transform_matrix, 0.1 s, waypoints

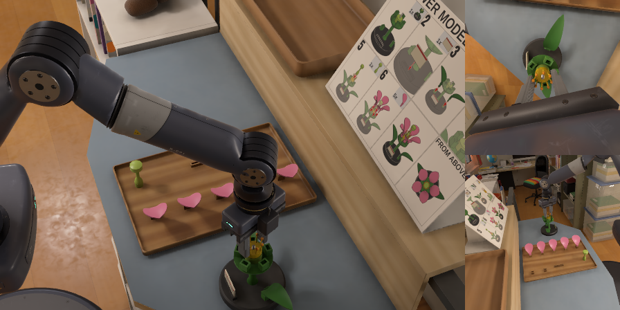R 598 -140 145, 1 0 -100, 82 57 1, 36. Base. Camera 459 -800 1098, 10 68 -73, 99 -15 0
matrix: -0.567 0.824 0.010 0.598 0.824 0.567 -0.003 -0.140 -0.009 0.006 -1.000 0.145; gripper: 0.036
base: 0.000 0.000 0.000

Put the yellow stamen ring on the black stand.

matrix: -0.567 0.824 0.010 0.598 0.824 0.567 -0.002 -0.139 -0.007 0.007 -1.000 0.144; gripper: 0.046
